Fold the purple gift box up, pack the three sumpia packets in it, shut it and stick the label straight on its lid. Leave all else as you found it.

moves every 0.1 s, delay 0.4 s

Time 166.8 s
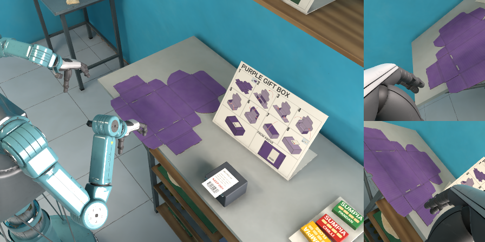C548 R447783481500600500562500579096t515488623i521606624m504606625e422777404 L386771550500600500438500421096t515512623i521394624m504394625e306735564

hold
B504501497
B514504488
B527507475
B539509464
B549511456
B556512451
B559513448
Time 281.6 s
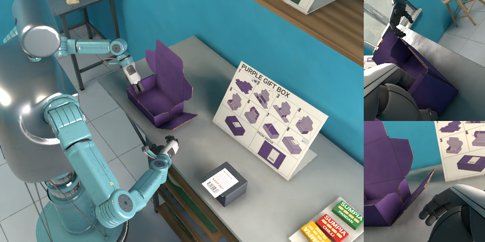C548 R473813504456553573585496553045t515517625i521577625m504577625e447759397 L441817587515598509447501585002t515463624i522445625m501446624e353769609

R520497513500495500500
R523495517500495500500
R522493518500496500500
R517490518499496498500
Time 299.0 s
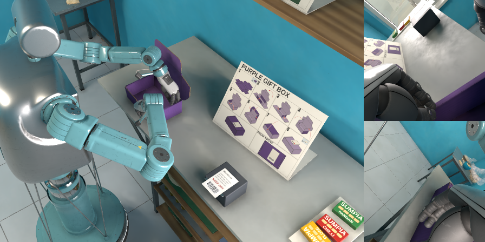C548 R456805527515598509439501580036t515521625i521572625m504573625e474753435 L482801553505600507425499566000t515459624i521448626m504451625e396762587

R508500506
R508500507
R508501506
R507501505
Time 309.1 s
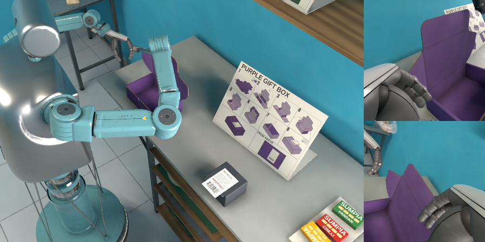C548 R473752554482598507537500593036t515521625i521572625m504572626e482731460 L428781603520583447406502467033t515477624i522430626m504430625e323753617

R503492516502515504500 L506501509495483496500
R502492516503514503500e498491513 L506502509495483496500
R503493516503514503500e497492514 L506502508496483496500
R504494517502514503500 L506502507496483496500
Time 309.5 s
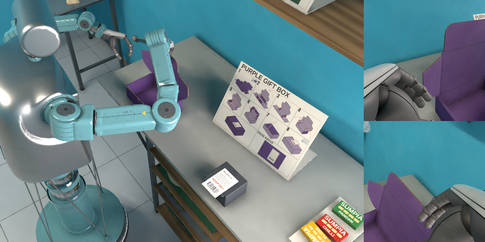C548 R474748561479597515556500583036t515521625i521572625m504572626e481729466 L429780607537577448417502445033t515477624i522430626m504430625e318752616

R504496519502512503500 L506502508496484496500
R507500524502509502500 L506502509495484496500
R509502526501506501500 L508501508496484496500
R506502518501503501500 L516501508497487497500
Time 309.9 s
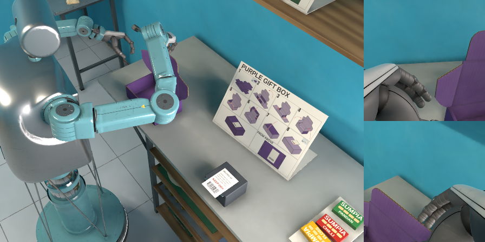C548 R475745568478595522570500571036t515521625i521572625m504572626e480727471 L432780610552572453431502428033t515477624i522430626m504430625e317756613

R502501506501501500500 L523501508498491498500
L517500505
L506500501
L500500500500500500500
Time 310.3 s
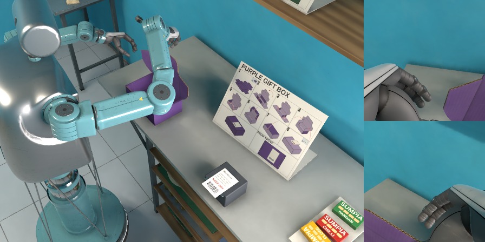C548 R478745578478594526578501562036t515521625i521572625m504572626e477725480 L436781614565566462450501414033t515477624i522430626m504430625e319766607

hold
R501502500t500503500i500497500m500497500 L501500499t500497500i500504500m500503500
R500511500t500506500i500495500m500494500 L506500495500499500500t500495500i500506500m500505500
R499521499i500495500 L511500490t500495500i500506500m500505500
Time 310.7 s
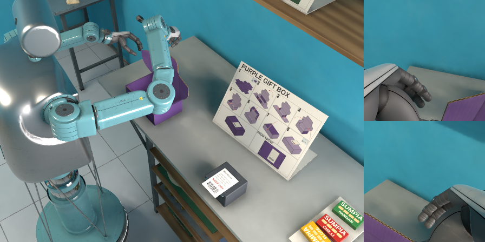C548 R478745578478594527579501562036t515521625i521572625m504572626e476725481 L441781616568564465454500411033t515477624i522430626m504430625e327771605

R498527499t500505500i500495500m500495500 L514500487t500495500m500505500
R499528499500501500500t500503499i500498499m500498499 L515500487500499500500t500496499i499504499m500502499
R498528499t500508498i500495499m500497499 L515500488t501486496i499510497m500505498
R498525499t500501500i500499500m500499500 L514500488t500499500i500502500m500501500
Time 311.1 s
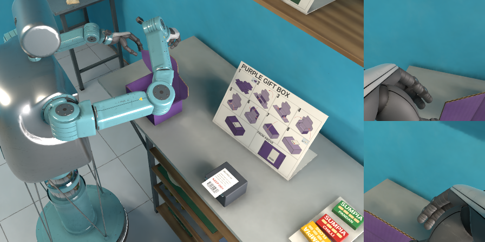C548 R478748578478594527579501562028t515525625i521569625m504568626e476727481 L443781615569564466455500411025t515474624i522434626m504433626e328772605

R499516499t500504499i500497500m500498500 L508500493t501493498i500504498m500503499
Rt500508498i500495499m500497499 Lt500506502i500495501m500498501
Rt500498500i500501500m500501500 L500500500
Lm500498501
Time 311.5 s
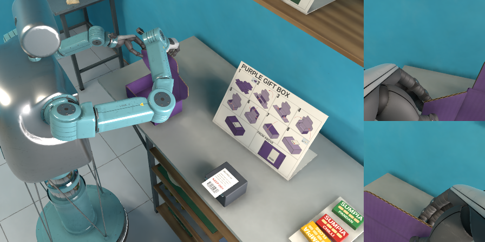C548 R477760578478594527579501561018t516531623i521564625m504564625e476734479 L449781610569564466456500410010t516464622i521442624m504438624e336777602

Rt500494502i500503501m500502501
hold
hold
R501499501
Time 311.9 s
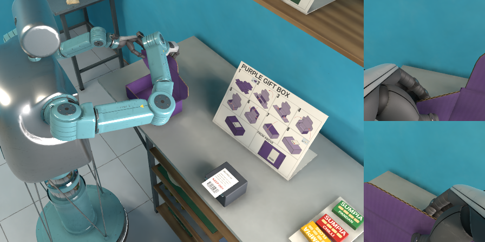C548 R477763578479594527579501561014t515534623i521562625m504563625e476736478 L451781608569564466456500410016t516468624i521438625m504437625e338778601

hold
hold
hold
Rt500506500i500495500m500495500 Lt500495500i500504500m500505500
R501500501
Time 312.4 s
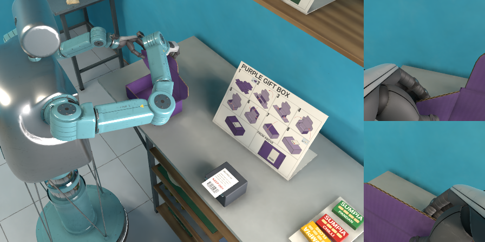C548 R477763578478594527579501561020t515529625i521564625m504565625e476736479 L451781608569564466456500410018t515469624i521437625m504437625e338778601

R502500501t500506500i500495500m500494500 L501500501t500495500i500504500m500505500
R502500501t500505500i500495500m500494500 Lt500496500i500504500m500505500
R502500501t500505500i500495500m500494500 Lt499496500i500504500m500505500
R502500502t500505500i500494500m500494500 L501500500t499496500i500504500m500505500
Rt500506500i500494500m500495500 Lt500495500i500505500m500505500
R501501501t500507497i500496498m500497498 Lt500500499i500505500m500500499
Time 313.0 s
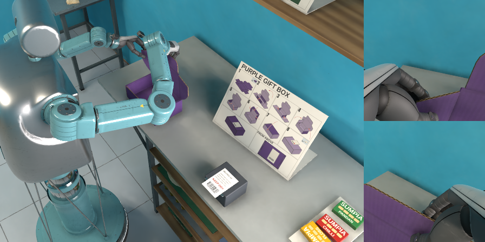C548 R478763578478594527579501561010t516535625i521559625m504560626e476736479 L451781608569564466456500410009t516465624i521441625m504441625e338778601

R501505501t502520491i499488494m501494496e501499499 L501501501t501493498i500503499m500503498
R501509501t504532482i498481489m501490493 L501501500500498500500t502480492i499510495m501508496e501500501
R501508500t505534482i498480489m501489494 L499500497500493500500t504468484i499517490m501512494
Rt504532482 L497500494500488500500t504466482i499520489m501513493
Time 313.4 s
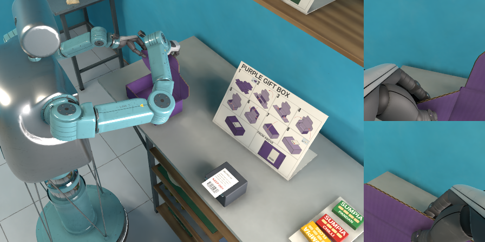C548 R479762579479594527579501561000t515539626i521554626m504554626e476736479 L451781609569564466456500410001t515462625i521446626m504446626e339778601

Rt504532483 L496500493500485500500
L496500493500484500500m500513493
R500507500 L497500492500484500500
L497500491500484500500
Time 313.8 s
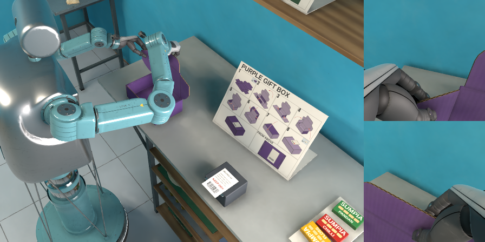C548 R479763579479594528579500561000t516541624i522553625m504553624e476735479 L451781608570564469460500408000t515460624i520448625m505446625e339779600

L498500491500484500500
L499500491499484500500
L500500491499484500500e521507480
L501500490500484500500e521505481
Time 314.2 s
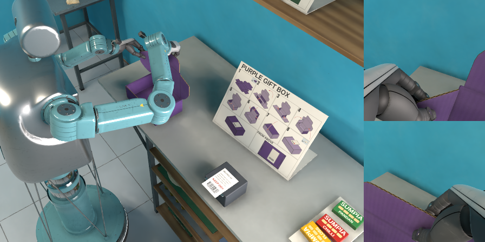C548 R479763579479594528579500561000t516541624i522552625m504553624e476735479 L450781606576564486482500402000t515459624i520448624m506446625e344785591

L502500490500484500500
L503500490500485500500
L504500490500485500500
L504500491500486500500
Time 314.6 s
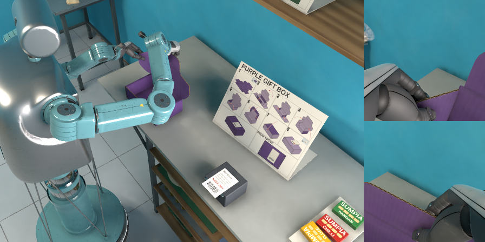C548 R479763579479594528579500561000t516541624i522552625m504553625e476735479 L449781602577564507509500400000t515459624i520448624m506446625e354790580

L504500493500491500500
hold
hold
hold
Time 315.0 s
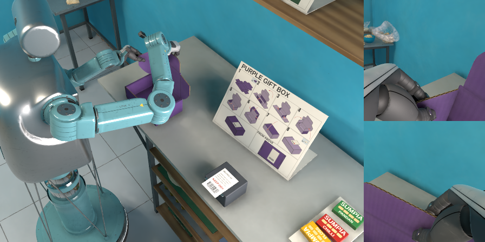C548 R479763579479594528579500561000t516541624i522552625m504553625e476735479 L449781599573564525532500405000t515459624i520447625m506446625e364791571

L502498496500502500500t502483493i500511495m499507497
L503497493500504500500t500501500i500501500m500501500
L504497489500508500500i500499500m500499500
L505498487500513500500t500501500i500499500m501498500e493500507
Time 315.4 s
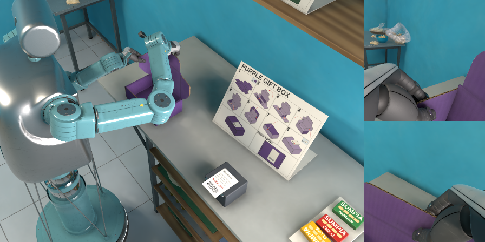C548 R479763579479594528579500561000t516541624i522552625m504553625e476735479 L449781598571564529538500408000t515459624i520447625m506447625e365791569

L506499487500514500500t500501500i500499499m501498500e491500509
L506500488500514500500t500502500i500501499m501497500
L507500487500514500500t500509500i500496498m500491499
L509500488500515500500t500515500i501492498m499486499e494497515
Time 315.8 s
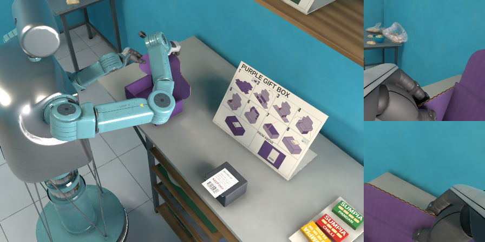C548 R479763579479594528579500561000t516541624i522552625m504553625e476735479 L450780596572564526534500406001t515461624i520445626m506446626e365791569

L511500489500516500500t499515499i502493497m499490499e494496519
L511500492500516500500t499511499m499496500e494496516
L511500495500514500500t500502500i502500499m498500500e495496513
L512500498500512500500t500497500
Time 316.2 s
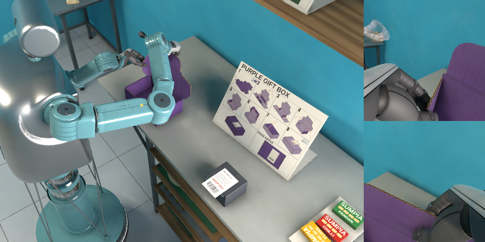C548 R479763579479594528579500561000t516541624i522552625m504553625e476735479 L452780591576564512515500401014t516466624i519435627m507439626e361792572

L513501500500508500500t500496501i501502501
L513501501
L513501502i501501501
L512501503
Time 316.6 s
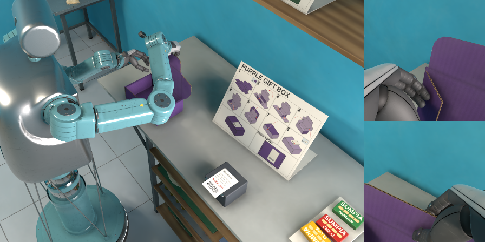C548 R479763579479594528579500561000t516541624i522552625m504554625e476735479 L457780586577564494492500400035t515479624i521427624m505430625e359789580

L509500503i500499501
L503500502
L492500499i500498502
L481501498i500497501
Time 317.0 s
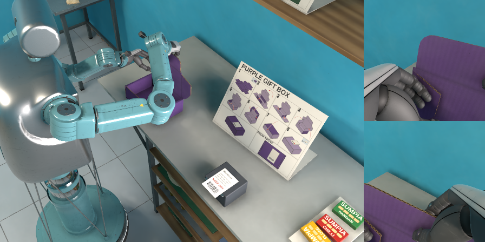C548 R479763579479594528579500561000t516541624i522553625m504554625e476735479 L461780586576564491487500401030t515476625i522431624m504430625e361789580

L476501503e479502506
L476501509e477500510
L479501515499502500500e475497514
L481501519500505500500e472494518
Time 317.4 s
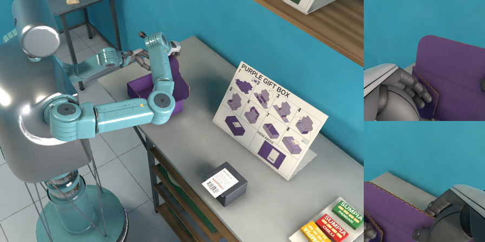C548 R479763579479594528579500561000t516541624i522553625m504553625e476735479 L461780586576564490487500401030t515476625i521431625m504430625e361789580

L480501517500510501500i500501500e466490523
L479502512500514501500i500502500e461485527
L479500513500516501500
L480498517501517503500
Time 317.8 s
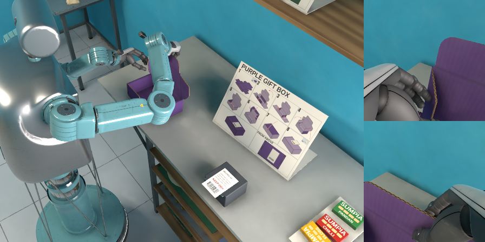C548 R479763579479594528579500561000t516541624i522553625m504553625e476735479 L451780589576564489486500401031t515476625i521429626m504430625e351789584

L481496522502516504500
L483495523502515504500
L490496515501509503500
L497499506
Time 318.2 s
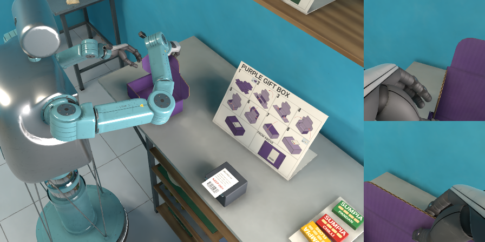C548 R479763579479594528579500561000t516541624i522553625m504553625e476735479 L442780595572565476468500405031t515476625i521431626m504430625e335783595

hold
hold
R501502501t503525488i498484492m501491495 L494501503504499505500
R503498501499501501500t501509497i499494498m500497499 L488501506507498510500
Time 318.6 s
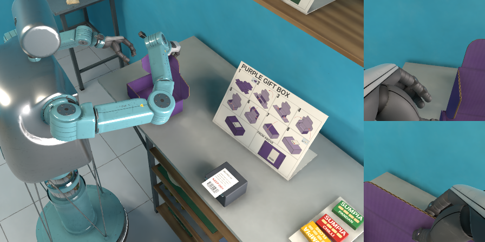C548 R479763579479594528579500561000t516541624i522553625m504553625e476735479 L435778602562569464450500414030t515476625i521431626m504430625e323769607

R503498501t500499500i500501500m500501500 L486501507509498513500
R501498501500501500500t500499500 L485502506509498513500
R500499500t500499500i500502500m500502500 L485502506509497513500
R502497498t500499500i500502500m500502500 L485502506509497513500
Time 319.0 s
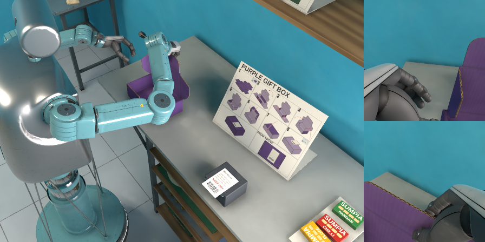C548 R479763579479594527579501561000t516541624i521553625m505553625e476735479 L433779603559574467451501413030t515476625i521431626m504430625e323767608

R511487486t500495500i500506500m500506500 L486502506509498513500
R520476472t500488500i500511500m500511500 L486502506509498513500
R526476463t500486500i500514500m500514500 L486502506509498513500
R528481461t500489500 L486502505509498513500
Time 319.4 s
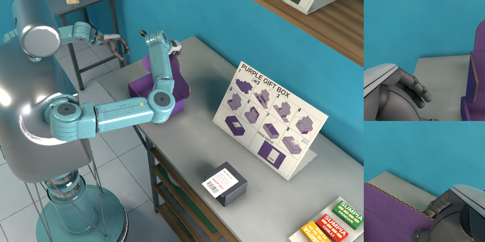C548 R480763579479594527580501560002t516538624i522555625m504555625e476735480 L427780606547586478453503412030t515476625i521431626m504430625e325764611

R528486460e509493463 L486503506510498513500
R526489458499499499500 L486503506510497512500
R519495456499497498500 L486503506509497512500
R511502455498495497500 L487502506508498512500
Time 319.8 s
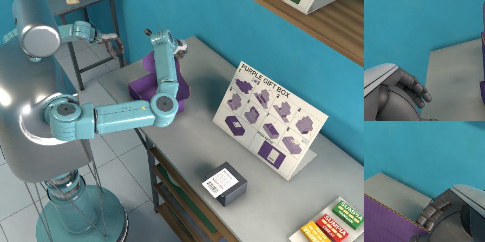C548 R487755569479594528580501560022t516529624i521566625m504566625e480732471 L420781609530595491455506411030t515476625i521431626m504430625e329762614

R503511454497494496500 L492502503505499508500
R497516454496493495500 L498501501
R491521457496496495500
R487526460495499494500
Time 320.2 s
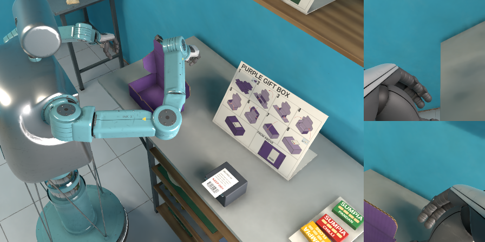C548 R499750549480594526578499562033t515523624i522571625m504571625e483731450 L412782613510599507457510410030t515476625i521431626m504430625e334761615

R483531463494502493500 L500500500
R481533465494504493500e488504468
R481534466494505493500
R481535466494505492500
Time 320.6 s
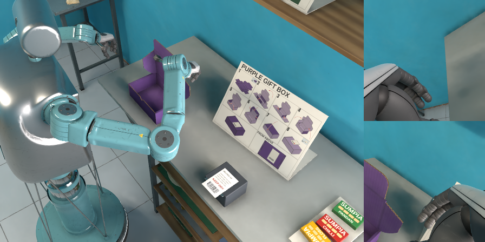C548 R498756532485597521574497567033t515523624i522571625m504571625e481733435 L411783613505599510457511410030t515476625i521431626m504430625e335761615

R481535466494505492500
R482532468494505493500
R488520480
R496507493498501499500
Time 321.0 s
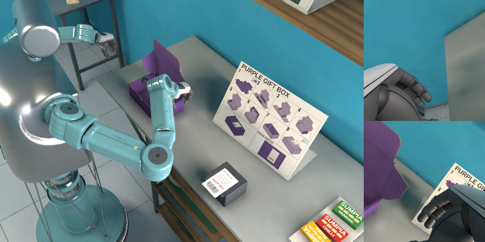C548 R491770516497599513577494564033t515523624i522571625m504571625e476736421 L411782613505599510457511410030t515476625i521431626m504430625e334761615

hold
R500500501500500500500
hold
R500500500
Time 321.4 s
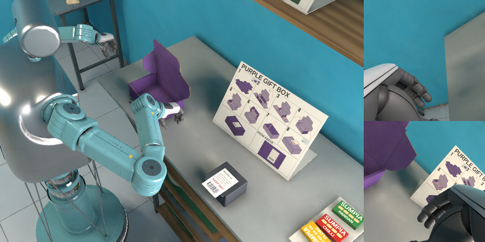C548 R484783503507600506580490560033t515523624i522571625m504571625e471739412 L411783613505599510457511410030t515476625i521431626m504430625e334761615

hold
B500496501
B501489503
B502480505
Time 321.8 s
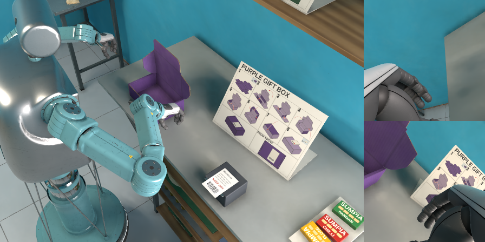C548 R484783503508600506580490559033t515523624i522571625m504571625e471739412 L411783613505599510457511410030t515476625i521431626m504430625e334761615

B503472506
B504465508
B504459510
B505453512
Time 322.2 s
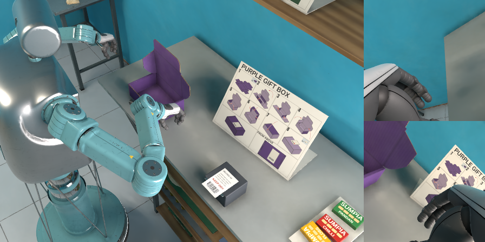C548 R485783502508600506580490560033t515523624i522571625m504571625e472739411 L411783612505599510458511410030t515476625i521431626m504430625e335761613

B506447513
B506442513
B507438514
B507436515
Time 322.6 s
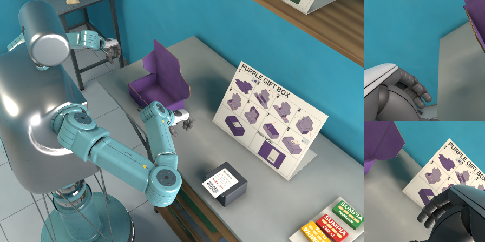C548 R496783492507600506578490562033t515523624i522571625m504571625e488739399 L419783600505599510460511409030t515476625i521431626m504430625e344761596

B507434516
B508432517
B508431517
B507432516
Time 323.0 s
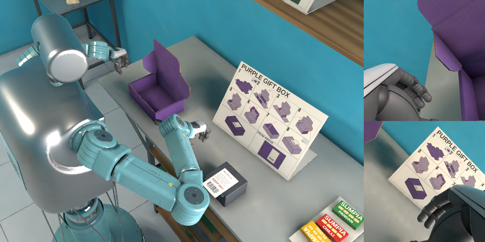C548 R513783477507600507575490565033t515523624i522571625m504571625e509739383 L431783581505599510464511407030t515476625i521431626m504430625e357761574

B507433515
B507436515
B507439515
B506444514
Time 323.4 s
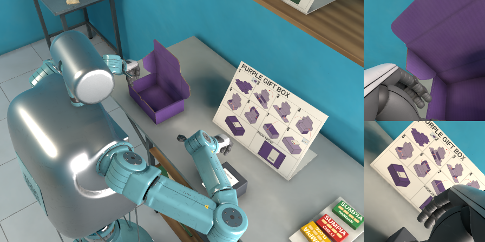C548 R530783463507600507572490569033t515523624i522571625m504571625e528739371 L444783563504599510469511406030t515476625i521431626m504430625e368761556

B506449512
B505454511
B504460510
B503467508
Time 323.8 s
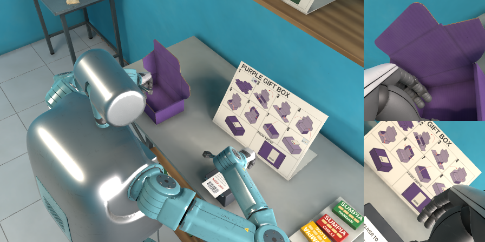C548 R552783447506600507568490572033t515523624i522571625m504571625e557739353 L461783542503599511474511404030t515476625i521431626m504430625e387761529

B502474506
B502482504
B501490502
hold
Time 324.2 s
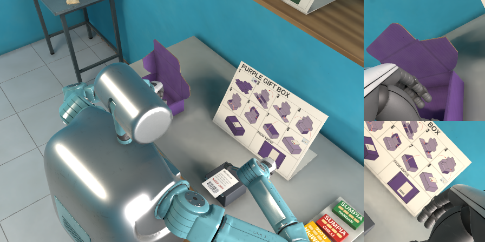C548 R566783437506600508566490575033t515523624i522571625m504571625e573739345 L472783530503599511477511403030t515476625i521431626m504430625e397761515

hold
R504499492500507501500t500498500i500502500m500502500 B500500500
R510500483499513501500t500492500i500508500m500508500
R513500478499516501500t500487500i500513500m500513500
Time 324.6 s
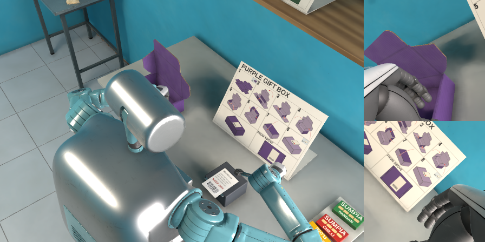C548 R571783434506600508565490575033t515523624i522571625m504571625e577739343 L475783526503599511478511403030t515476625i521431626m504430625e400761511

R512499479499516502500t500483500i500516500m500516500
R512499480499516502500t500484500i500515500m500515500
R512500479499516502500
R512499479499516501500
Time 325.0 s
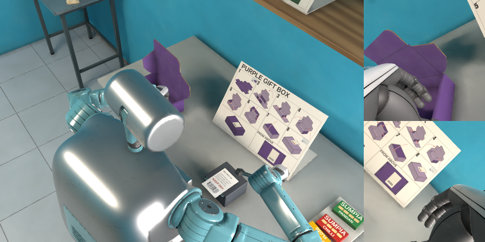C548 R573783431506600506572491569038t515520624i522574625m504574625e577738341 L475783526503599511478511403030t515476625i521431626m504430625e400761511

R512499479499515501500
R512499480499515502500
R512500480499516502500
R512500479498516502500
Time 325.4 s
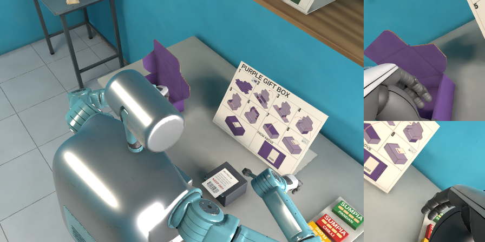C548 R578783422504600504586494550075t515502624i522592625m504592625e576736336 L475783526503599511478511403030t515476625i521431626m504430625e400761511

R512499479498516502500
R513499479499516501500
R512500481499515501500
R507500488499509501500
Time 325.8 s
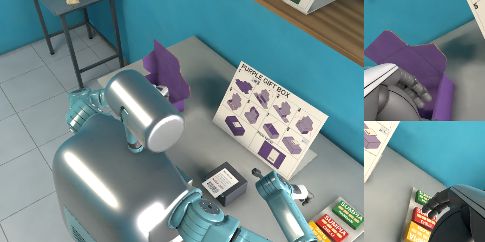C548 R584782412502600502597497526078t515500624i522593625m504593625e574734332 L475783526503599511478511403030t515476625i521431626m504430625e400761511

hold
hold
hold
R510511500500495500500t500501500i499498500
